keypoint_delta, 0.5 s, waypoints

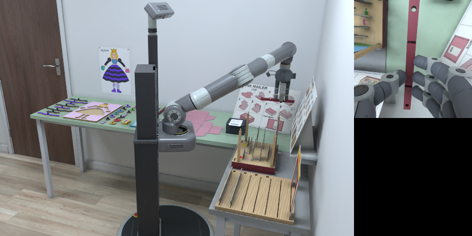R 625 570 1897, -1 100 0, 26 0 97, 8, tips 0 -23 175, 30 9 178, 0 8 177, -30 8 177. Base. Camera 858, 0 35 94, 100 0 0

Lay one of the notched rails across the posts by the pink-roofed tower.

R499500500502500509498500493t500518493i500489495m500489495r500493497 B373507439
